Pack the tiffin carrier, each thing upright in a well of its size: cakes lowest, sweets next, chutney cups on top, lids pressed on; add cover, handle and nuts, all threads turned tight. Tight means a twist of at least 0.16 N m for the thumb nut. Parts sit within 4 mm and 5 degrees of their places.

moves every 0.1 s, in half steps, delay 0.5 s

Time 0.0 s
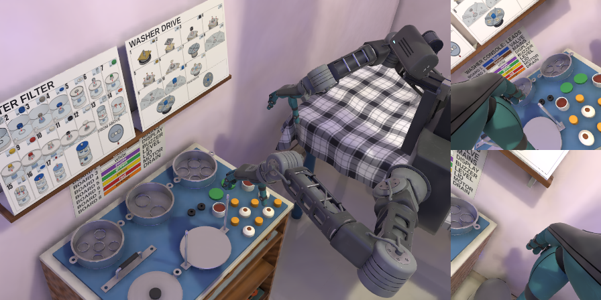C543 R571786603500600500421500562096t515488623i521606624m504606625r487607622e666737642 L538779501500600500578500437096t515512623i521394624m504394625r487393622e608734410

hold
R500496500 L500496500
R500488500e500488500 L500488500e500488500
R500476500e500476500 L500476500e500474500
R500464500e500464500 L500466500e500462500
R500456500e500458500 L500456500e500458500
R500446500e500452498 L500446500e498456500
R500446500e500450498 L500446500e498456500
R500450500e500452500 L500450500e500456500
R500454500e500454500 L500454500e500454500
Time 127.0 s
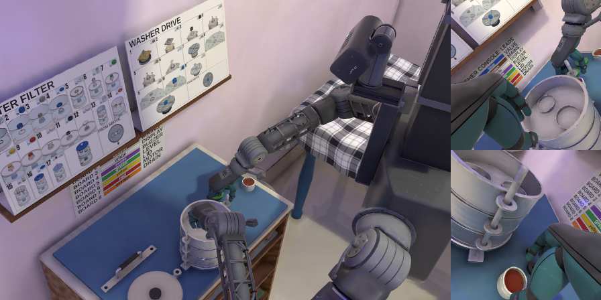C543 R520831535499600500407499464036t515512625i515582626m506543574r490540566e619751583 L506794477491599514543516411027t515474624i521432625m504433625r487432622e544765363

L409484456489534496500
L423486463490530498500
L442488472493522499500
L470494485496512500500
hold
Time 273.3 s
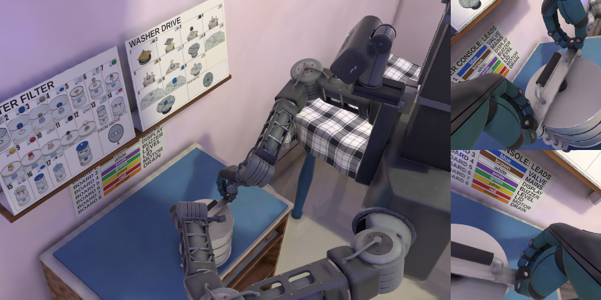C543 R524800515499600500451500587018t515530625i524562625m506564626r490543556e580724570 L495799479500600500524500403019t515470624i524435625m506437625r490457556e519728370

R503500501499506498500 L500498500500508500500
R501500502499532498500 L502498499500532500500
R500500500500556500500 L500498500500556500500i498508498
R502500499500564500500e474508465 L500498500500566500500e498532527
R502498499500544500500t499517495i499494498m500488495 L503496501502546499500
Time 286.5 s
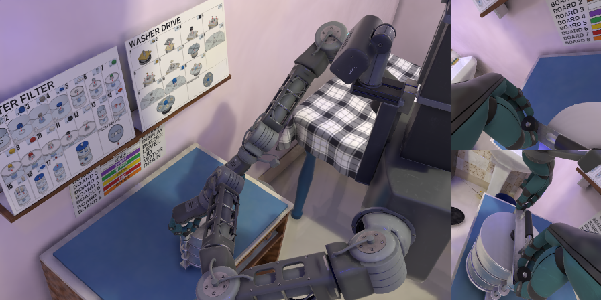C543 R526801515500600500409501458022t514527624i524563626m507566626r490540566e596700583 L495799481500600500599500516023t515473625i524435626m506437626r490459566e520745394

Rt501521493r500500497 L501500502
R500500504500508500500r500500497 L501500502500508500500r500500497
R500500504500544500500t499521493 L501500502500546500500t500484495m500507497e501480467
R500500504502578499500r500500497 L499500503500580500500t501485496m500506498r500499497
R501500502502564499500 L498500501502564499500t501484495
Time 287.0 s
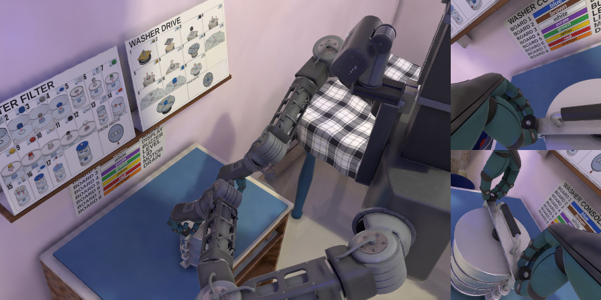C543 R526800515500600500400500497019t516529624i524562625m506565626r490540563e597712585 L495799480500600501597500476020t516470624i523435626m506437625r490459562e519740383

R501498502502528499500t501517494i498492497m499488495r500501497 L498498501t501482494i498511497m499507497r500499498
Rt502514496i498495498m499489496 L501498502500504500500t500479493m499508497r500499498
R502500504t502516495i498493498m499488495 Lt499482494m500507497
R501500502500500500500t502519494i498492497m499487495r500501499 Lt499486496i498510497m500505498r500499499
Rt503521493i498491497m499486494e497492499
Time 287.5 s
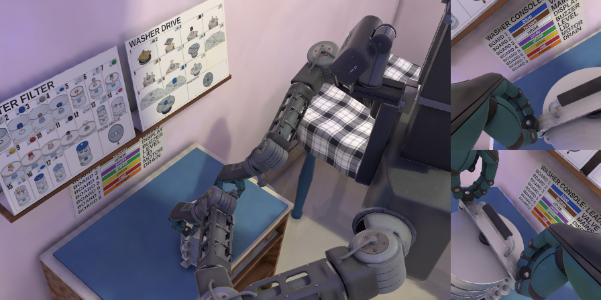C543 R525800515500600500405500532018t514530624i525560625m507565626r490540559e593715582 L495799480500600500582500443019t516470624i524435625m506437625r490459558e520737377

R501498502r500501499 L497500499t499484495i498511497m500506498
Rr499501499 Lt499481494i498512496m500507497
R501500502500504500500 L497500499500506500500t499479493i498513496m500508497
R501500502500534500500 L497500499500536500500e499478483
R498500501500566500500 L498500496500568500500e496456476
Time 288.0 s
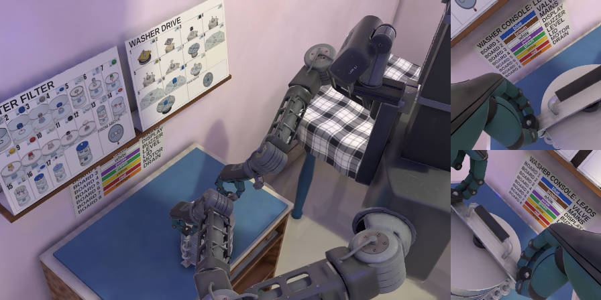C543 R526800515500600500408500538018t514529624i524561625m506565626r490542557e590717580 L495799481500600501579500439019t517470624i524435626m506437625r490457556e520736375

R499500498502568499500 L496500495500568500500
R502498499502538499500t501518495i498493498m500488495 L497500497500540500500
Rt502514496i499495499m500489496
R501498502500502500500t502516495i498494498m500488495
Rt502519494i498492497m499487495
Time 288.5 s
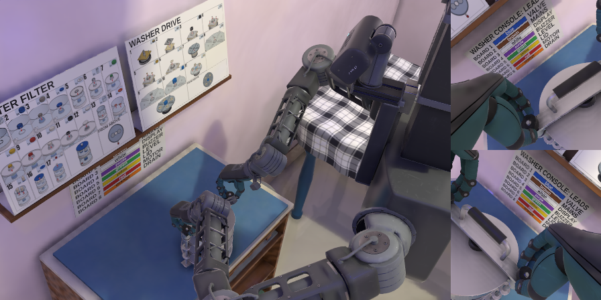C543 R526800515500600500415500552018t515530624i524561625m506565626r489543556e589717579 L495799481500600501568501427018t516470624i524435625m506437625r490457556e520735373

Rt502521493i498491497m499486494
R501500502499510498500 L499500498500512500500e496486502
R501500502499534498500t503521493 L499500498500536500500t497480493
R500500500500556500500 L498500496500556500500
R502500499502562499500e472526464 L498500496500562500500
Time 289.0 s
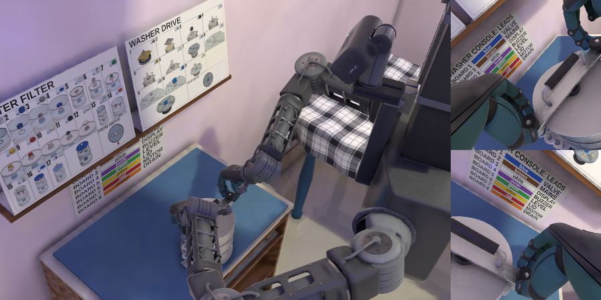C543 R526800515500600500430500572019t514529624i524561625m507565626r489543556e583721574 L495799481500600501548501412018t517469624i524435626m506437625r490457556e519730371

R502498499502542499500 L499500498500544500500
hold
hold
hold
R500500500500526500500 L498500496497526499500t497481493i497514495
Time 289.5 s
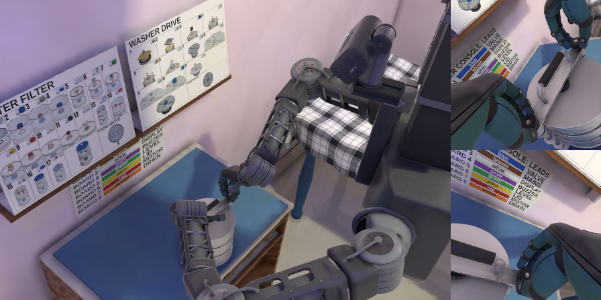C543 R525800515500600500452500588018t513529624i524560625m507565626r489543556e580724571 L495799481500600501523501403018t516469624i524434626m506437625r490457556e518726371

R500500500500554500500e484522474 L498500496498554501500
R500500500499566498500e477508466 L499500498500568500500e498536527
R502498499499550498500t506521493i498493497e479494476 L499500498500554500500e505544522
R502498499500524500500
L501498497499508498500
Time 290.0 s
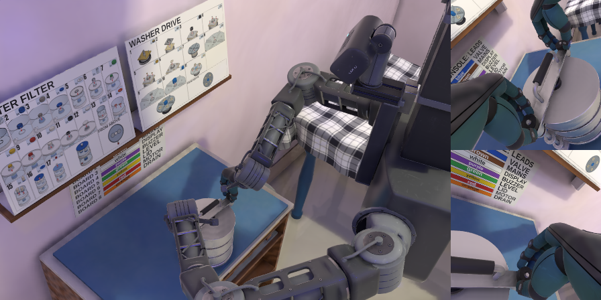C543 R526800515500600500466500594018t513529624i524560625m507565626r489543556e578726567 L495799481500600501508501400018t516469624i524434626m506437625r490457556e518726373

Lt495482493i498515495m501509496
hold
Rt507520493i499495498 Lt495483494
Rt503510497i499497499m499493497 Lt497491497i499507498m500504498
Rt499500500i500501500m500501500 Lt500499500i500499500m499500500
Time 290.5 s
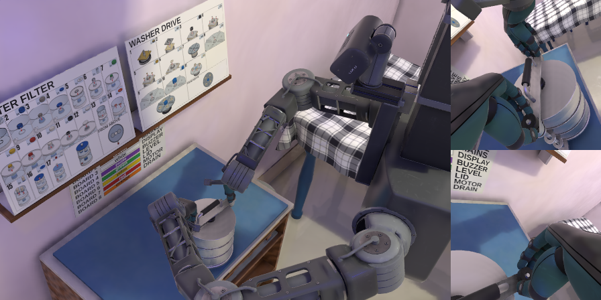C543 R526801515500600500504500600017t512530624i524559625m507565626r489543556e574728561 L495799481500600501470501405018t517469624i523434625m505437625r490457556e518733377

R500498500500502500500t499498500i500502500m500502500 Lt500502500i500497500m499498500
Rt500496500i500504500m500504500 Lt500504500i500496500m500496500
Rt501491500i500512500m500509499r500499503 L501500497t499510500i500493500m501491500r500501503
Rt503492500m500507499r500499505 Lt498509500i500493500m501490500r500501505
Rt503495501i500508501m500504500r500499506 Li500498500m501492500r500501505
Rt502499500r501499506 Lt499502500m501498500r500501506
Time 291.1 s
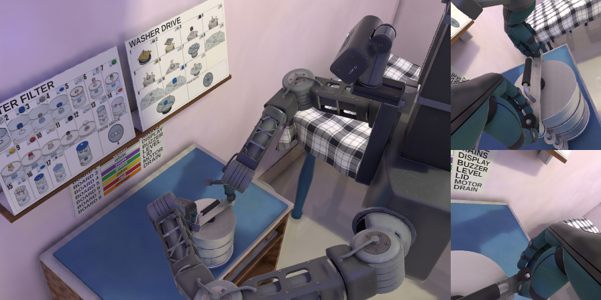C543 R526800515500600500504500600020t512528624i524560625m507566626r489543556e574728561 L495799481500600501469501405021t517470624i523432626m505436625r490457556e518733378

Rr501499505 Li500503500m501501500r500501505
Rm500499500 Lm500502500r500501504
Ri500501500r500499502
Re495484498 L500498500
R500498500r500500501 Lr500500501
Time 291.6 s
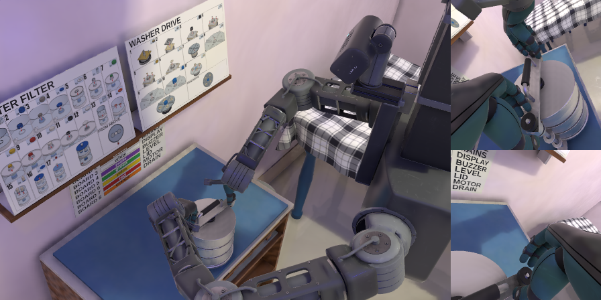C543 R526800515500600500505500600039t514519624i524572625m507574625r489542561e574728561 L495798481500600501469501405040t516479624i523425626m506425625r490458561e518733377

hold
hold
hold
R504500500 L502500504
R511502500 L504502505
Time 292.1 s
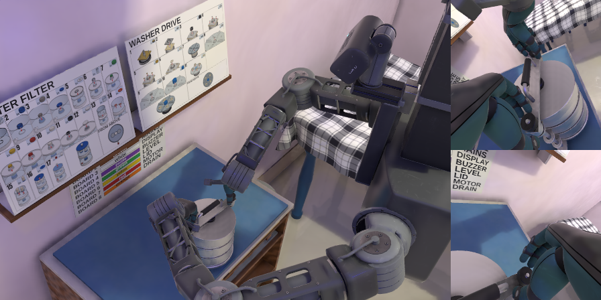C543 R526800515500600500505500600038t515520624i524573626m507573625r490540566e573727561 L495798481500600501469501405038t515480624i523427626m506426625r490460565e518732377

L504502505
hold
hold
hold
R500500500500496500500t500504500i500496500m500496500 L500500500500496500500t500496500i500504500m500504500
R500500500500490500500t501505499i499496499m500497499r500500499 L500500500500488500500t500495499i500504499m500503499r500500499
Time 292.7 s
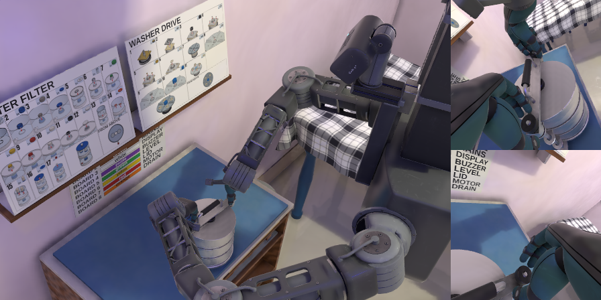C543 R527800515500600500504500600038t515520624i524574626m507573625r490540566e573726562 L495798481500600501469501405038t515480624i523427626m506427625r490460566e518732378

R500500500500470500500t500503500i500496500m500497500r499500500 L500500500500466500500t500497500i500503500m500503500r500501500
R502500499500450500500t501506499i500496499m500497499r500500499 L500500500499444503500t500494499i500504499m500503499r500500499
R502500499500440500500t500500501i500500501m500499501r500500501e517470530 L502500499500432500500t499500501i500500501m500501501r500500501
R500500500500438500500t500506499i499497499m500497499r500500499 L504500500500428500500t500495499i500503499m500503499r500500499e513516475
R500500500500436500500t500498501i500501501m500501501r500500501 L503500501500426500500t500502501i500498501m500499501r500500501e522550480
R503500501500434500500i500501500m500501500 L503502501500422500500i500499500m500499500e528574490
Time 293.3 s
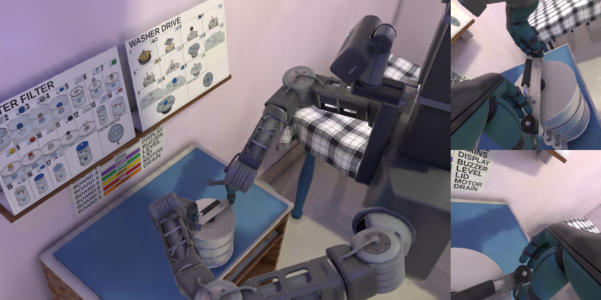C543 R527800515500600500501500600033t515523624i524571625m507571625r490540566e574726562 L495799481500600501472501404032t516477624i523430625m506429625r490460566e518732377

R501500502498426501500 L501500502500412500500e534592507
R498500501498414501500e547460547 L499500503501398502500
R501500502500406500500 L499500503501388502500e518570553
R501498502500404500500 L499498503501390502500
R501500502499404498500 L500500500500426500500
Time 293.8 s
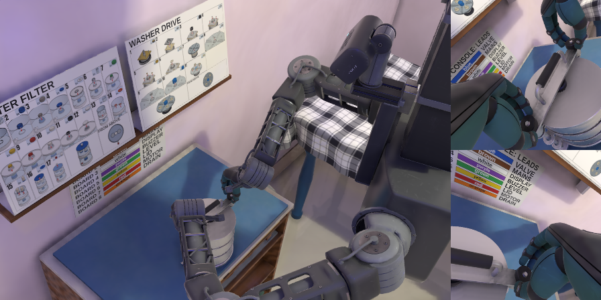C543 R527800515500600501453500588025t515527624i523567625m507568625r490540566e578720569 L496799481500600500529500404026t515473624i523433625m506432625r490460566e521734371

R500500500497408499500 L500500500498468501500
R497498499498438501500
hold
hold
hold
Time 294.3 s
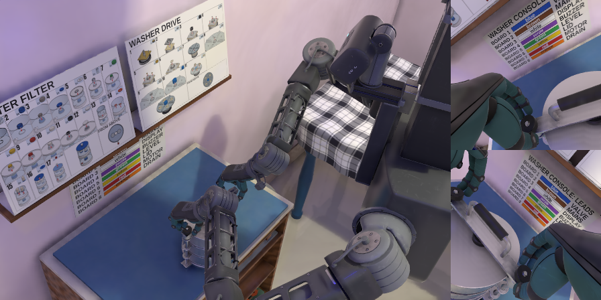C543 R527800515500600501405500531030t515525624i523569625m507569625r490540566e590711580 L496799481501600501592500461030t515476625i523431625m506430625r490460566e527753379

R500500500500500500500
Rt500505500i500495500m500495500 Lt500494500i500505500m500504500
R500500500500502500500 L500500500500504500500
R500500500500506500500t500505500i500495500m500495500 L497500499500506500500t500494500i500505500m500505500
R500500500500508500500t499500500i500495500m500495500 L497500499500508500500t499500500i500501500m500505500
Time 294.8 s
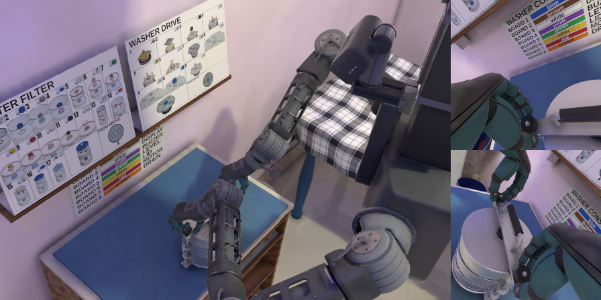C543 R527800515500600500401500487030t515525624i523569625m507569625r490540566e597707585 L496799481500600501597500475030t515476625i523431625m506430625r490460566e527755383

R500502500500512500500t500504499i500498499m500498499 L497500499500512500500t500490497i499505498m500504498r500500499
R500502500500530500500t501517495i499493498m499493497r500500498 L499500498500530500500t501477492i499510496m500508496r500500497
R500502500500552500500t503528490i498489496m499489495r500500497 L499500498500550500500t503467486i498515495m499512494e496474460
R500500500500564500500t504529489i498487495m499487494 L499498498501564502500t502469487r500500497
R498500501500564500500t505522493i498490497m499488495r500500497e460518474 L498498501501566502500t499471488i498515495r500500497
R499500503500544500500t506524491i498489496m499486494r500500497 L498498501502544499500t496472488i498517494
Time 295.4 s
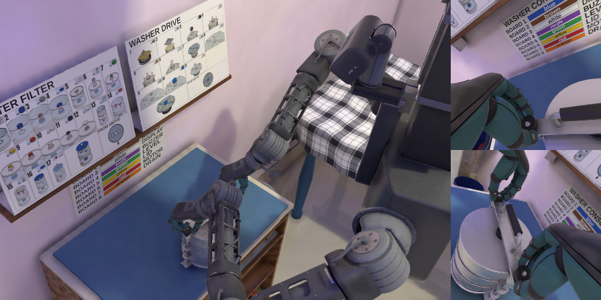C543 R527800515500600500401500489023t515527625i524565626m507565626r490540566e597707585 L495798481500600501596500471022t516472625i524435626m506435625r490460566e527755382

R499498503502520499500t507527489i498488496m499485493 L499498503502520499500t494472488r500500497
Rt508529488m499484493r500500497 L499498503
Ri498488496 Lt492472488m501509496r500499497
Rt509529489r500501497
Rr500501497
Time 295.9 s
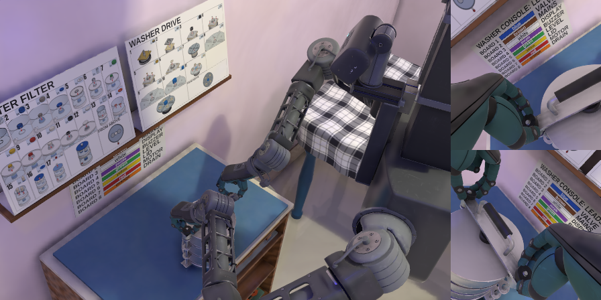C543 R527800515500600500405500531019t512530624i524562625m506565625r490540563e591713581 L495799481499600500576501435017t522468624i523435625m505437624r490460562e526749374

Lt491472488r500499498
L500496504
Rt509529488i497487495r500501499 Lt490472488
Lt490472488r500499499
hold
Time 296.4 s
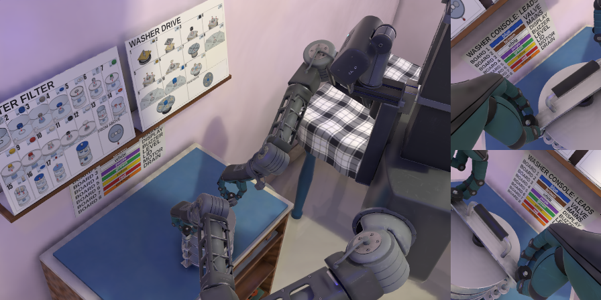C543 R527800515500600500408500539018t512531624i524562625m506565625r490541559e589713579 L495799481500600501570501429017t522468624i523435625m505438624r490459558e526748372

hold
R499500503
R499500503500512500500 L500498500500512500500
R499500503500534500500 L500498500500534500500t492473488i498516495m500512495
R498500501500540500500 L497498499500542500500
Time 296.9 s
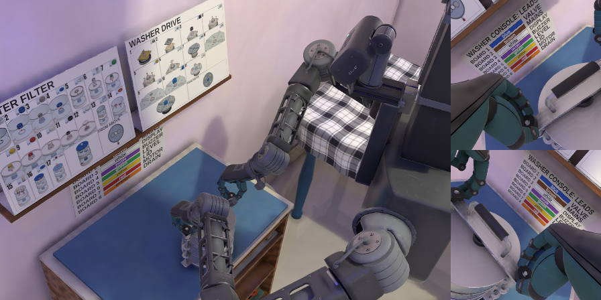C543 R527800515500600500408500539018t513530624i524562625m506565625r490542556e589713579 L495799481500600501570501429018t519468624i523435625m506436624r490458556e526748373

R498500501500526500500
L497498499500510500500
hold
hold
R499500503500524500500 L499498498497524499500
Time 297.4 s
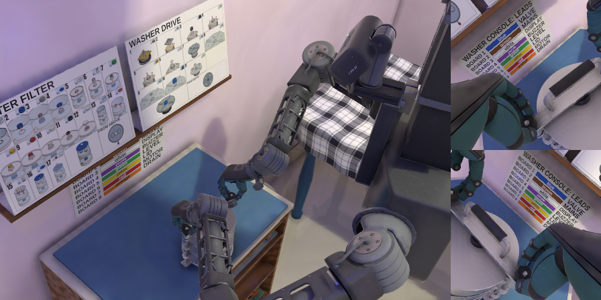C543 R527800515500600500412500548018t514530624i524562625m506564625r490542556e587714578 L496799482500600501563501422018t516468624i524436625m506435625r490457556e526747372

R499500503500544500500e474514474 L499498498497544499500
R500500500500536500500 L497498499500536500500
Rt510530488r500501500 Lt492473488i498517494
R501498502 L503498501500506500500t500476490i497519493
R499498503502502499500
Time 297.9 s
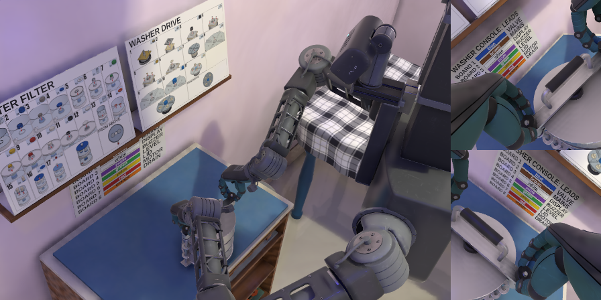C543 R527800515500600500418500557018t514530624i523562625m506565625r490542556e586716577 L495799482500600501554501416018t517468624i524435625m505435625r490457556e525746371

hold
Lt502476490
Rt508523492i498491497m500488495 Lt502481493i498515495m500508496
R501500502500498500500t503508498i499497499m500496498 L502498504500498500500t500493498i500505499m500503499
R503500501500490500500t500499500i500501500m500501500 L501498506500496500500t500501500i500499500m500499500
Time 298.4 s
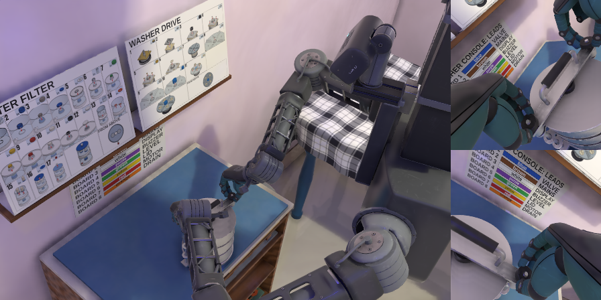C543 R527800515500600500431501573018t514530624i523561624m506565625r490543556e582718573 L495798481499600501535501406016t509467623i524434626m506436624r490457556e524744370

R503500501500462500500t500497500i500503500m500503500 L501498506500496500500t499503500i500497500m500497500
R503500501500434500500t500495500i500505500m500505500e539476535 L500500504500490500500t499504500i499495500m500495500
R503500501498420501500t501495500i500506500m500505500r500498504 L501500502500464500500
R500498500498416501500t501496500m500502500r500499505e555466542 L503502501499436498500i500498500m500499500e505518511
R502498499498414501500t501499500i500502501r500499505 L503500501500420500500t501502500r500501502
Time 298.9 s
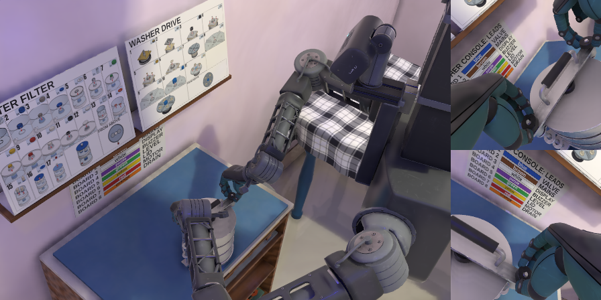C543 R527800515501600500431500572020t514529624i523562625m506565625r490543556e582718573 L495798482499600501536501407018t510468623i524434626m506436625r490457556e524744371

R500498500500420500500r500499505e542466526 L500502500500416500500t503503500i500501499m501500500r500502505
R501500502500448500500t500501500r500499504 L500500500500416500500t504503501i500501500r500501505
Rr500499504 L500500500500422500500i500501500r500501505
L500498500500448500500t502501501m500499501r500501505
R499500498498500501500 Lt502500501r500501504
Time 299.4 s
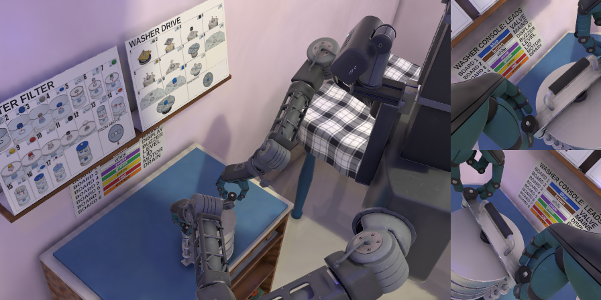C543 R528800515500600500402500519032t515523624i523569625m506570625r490542560e592712582 L495798482500600501563500423027t509472623i523429626m506432625r490457556e525746372

L499500498498496501500t502500500
Lr500500502
Lr500500501
hold
hold
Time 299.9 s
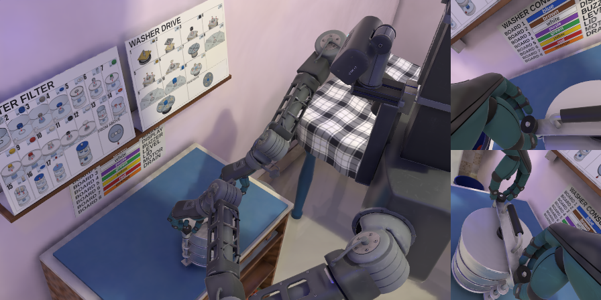C543 R528800515500600501401500489031t515524624i523569626m506570625r490541566e598708585 L495798483500600502596500472030t513476624i524430626m506431625r490460564e526754383

L500502500
hold
L501502497
hold
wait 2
R501500502500504500500t500505500i500494500m500495500 L499500503500504500500t500495500i500506500m500506500
